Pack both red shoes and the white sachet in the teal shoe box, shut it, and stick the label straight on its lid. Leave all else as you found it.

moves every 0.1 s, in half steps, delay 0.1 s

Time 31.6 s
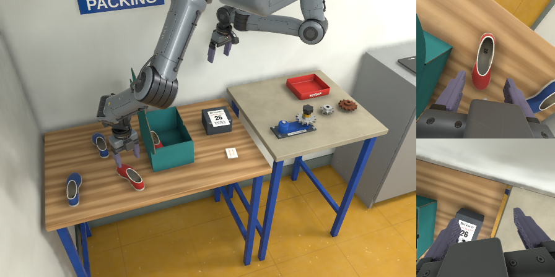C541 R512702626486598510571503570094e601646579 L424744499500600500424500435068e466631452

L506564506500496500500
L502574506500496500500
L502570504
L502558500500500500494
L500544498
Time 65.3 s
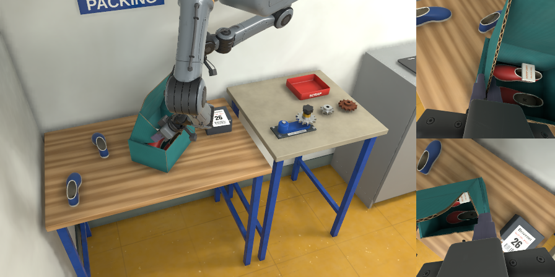C541 R475703577460590513541505591000e574646616 L448732518436572527538498593006e486632444

R431418513492494505500
R422436478490494503500
R422460444490494503500
R434486417490494503500
R456504413492494501500
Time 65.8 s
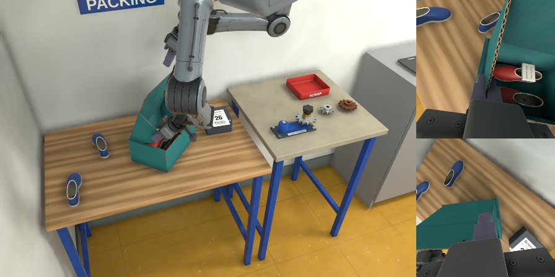C541 R456685576456590504535514592000e566649600 L448732518436572527538499593006e486632444

R487516429494496500500 L500500500500500500500
R518522451496498500500
R540524467
R548524474e532502526
R551530478e530502530
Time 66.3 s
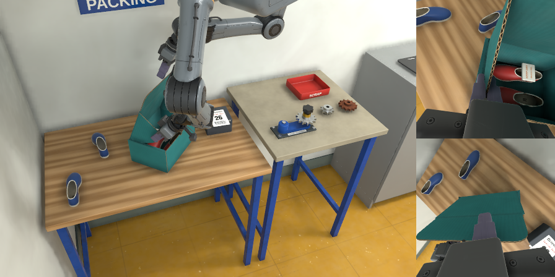C541 R455688559456590498533518593000e562649596 L448732518436572527538498593006e486631444

R545538479e528502524
R539548481e523500514
R527552486e519500507
R519554491e512502499
R514548493500498498500e510502495
